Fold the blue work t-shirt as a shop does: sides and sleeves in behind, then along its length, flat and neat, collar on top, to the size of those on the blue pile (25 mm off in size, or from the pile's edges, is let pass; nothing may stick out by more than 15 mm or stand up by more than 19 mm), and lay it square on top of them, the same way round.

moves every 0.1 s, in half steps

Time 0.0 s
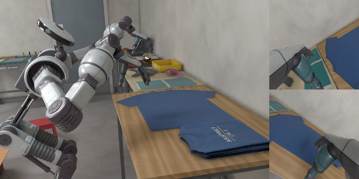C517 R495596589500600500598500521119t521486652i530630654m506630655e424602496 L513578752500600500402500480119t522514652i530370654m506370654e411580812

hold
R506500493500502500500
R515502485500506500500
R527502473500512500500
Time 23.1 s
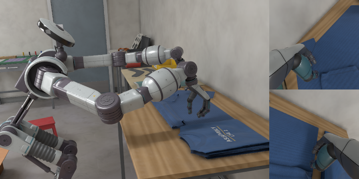C517 R577639579474597502596526493028t521534653i529582654m506582654e467610531 L583639706470595503405470512028t522466653i530418654m506418654e467589743

R507464510498500481500 L508482514497502477500
R503462512499500483500 L505482517495502478500
R502456514498498481500 L504482518496500480500
R500456515498498481500 L502482519497500479500
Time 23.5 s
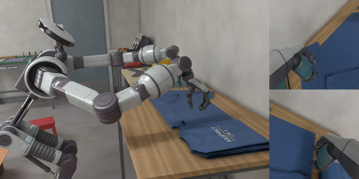C517 R579630582488599501599512493028t521534653i529582654m506582654e465609528 L585635709486599501402486513028t522466653i530418654m506418654e462591755

R499456513499498483500 L498482516498502481500
R499462512501500487500 L497484517497502484500
R498470510500500489500 L497488512497502488500
R498480505499500494500 L498492510499500492500
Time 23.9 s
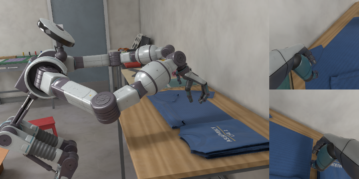C517 R579622585499600500600501494028t521534653i529582654m506582654e463607526 L586631713499600500401499514028t522466653i530418654m506418654e458592764

R499490503 L499496503498500496500
L500500500
hold
hold
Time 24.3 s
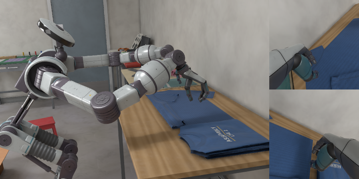C517 R579621585500600500600500494028t521534653i529582654m506582654e463607526 L585631713500600500401500514028t522466653i530418654m506418654e457593766

B502499500
B512497500
B526493500
R509508500500500500500 B540489500
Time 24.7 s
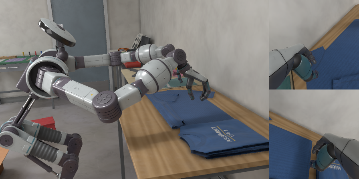C517 R583619585500600500600500494028t521534653i529582654m506582654e468607526 L589629713501600500401501514028t522466653i530418654m506418654e462593766

B550486500
B556485500
B555485500
R497496499 B550487500
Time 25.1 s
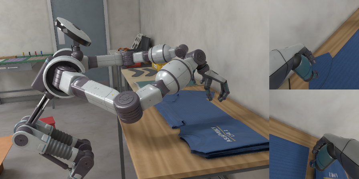C517 R608621583500600500600500494028t521534653i529582654m506582654e492607524 L615631711500600500401500514028t522466653i530418654m506418654e486593764

B540490500
B527493499
B511497499
hold
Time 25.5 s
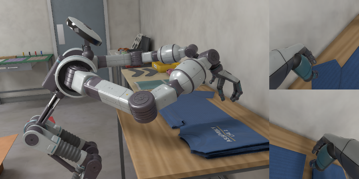C517 R622622582499600500600501494028t521534653i529582654m506582654e505607523 L628632710500600500401500515028t522466653i530418654m506418654e499593763

hold
hold
hold
hold
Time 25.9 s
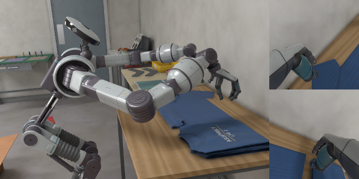C517 R620621582500600500600500494028t521534653i529582654m506582654e504607523 L626631710500600500401500515028t522466653i530418654m506418654e498593763

hold
hold
hold
hold
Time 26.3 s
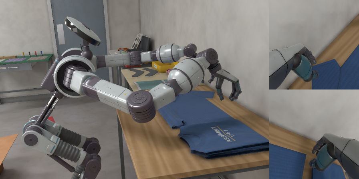C517 R620621582500600500600500494028t521534653i529582654m506582654e504607523 L627631710500600500401500515028t522466653i530418654m506418654e498593763

R505508502 L504506500
R510516507500498500500 L508510499
R511524510500496500500 L512514497500502500500
R514530511500496500500 L514520496
